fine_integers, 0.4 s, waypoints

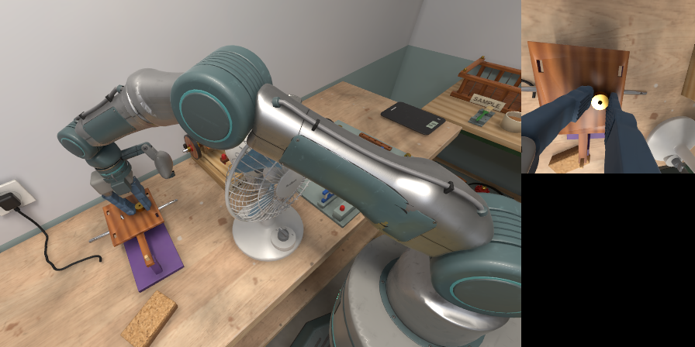R 694 212 104, -6 -11 -99, -45 -88 13, 25. Base. Camera 135 322 658, 49 -52 -70, -75 -66 -4
69427,21219,10430,29337,-7076,-518,2497,0,0,0

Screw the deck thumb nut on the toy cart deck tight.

68930,22060,10377,24312,-18127,-1117,1920,0,-3,-3
